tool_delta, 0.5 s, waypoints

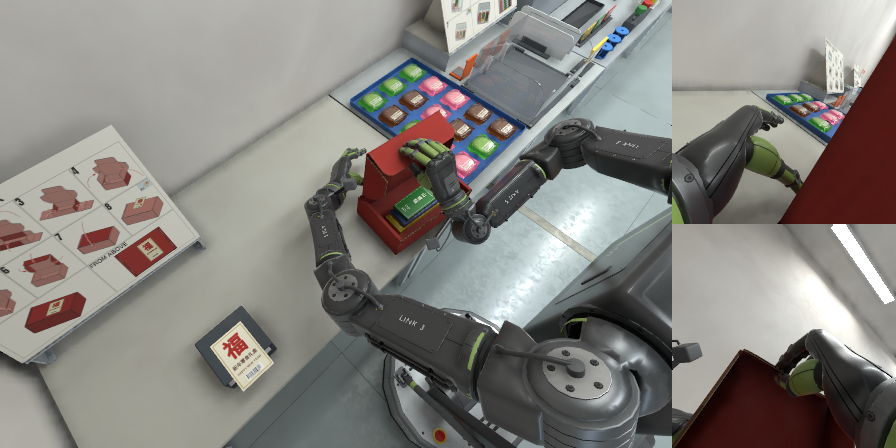R 155 592 507, -65 11 75, -7 -99 8, 0, tips 15 39 124, 21 53 125, 5 55 126, -14 53 123, -27 52 109. L 92 764 594, 78 49 39, 31 23 -92, 96, tips 15 12 122, 21 -104 125, 4 -106 125, -13 -107 121, -28 -104 102. Base. Camera 1597, 0 87 48, 100 0 0

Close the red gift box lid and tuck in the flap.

R500499501500500500500t503519492i500490496m500490496r501493497l500501501 L500500500501500499500t501505498i500498500m500500500r500501500l500500500 B500500500
